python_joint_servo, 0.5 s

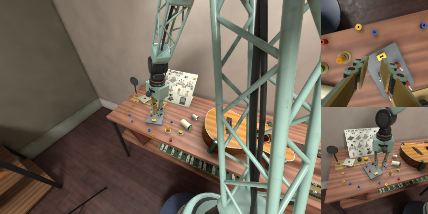R joints -17 24 124 5 33 -115, 593 188 114, -1 4 -100, 78 62 1, 32. Torso joints 17. Base. Head -5 42. Camera 63 203 653, 74 -6 -67, -8 -100 0
arm.servo_j([-0.298, 0.412, 2.156, 0.079, 0.576, -2.013])
arm.gripper.move(0.032)
torso.move(0.017)
base.move(0.000, 0.000, 0.000)
head.move(-0.080, 0.733)

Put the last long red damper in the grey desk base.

arm.servo_j([-0.214, 0.352, 2.361, 0.177, 0.507, -2.432])
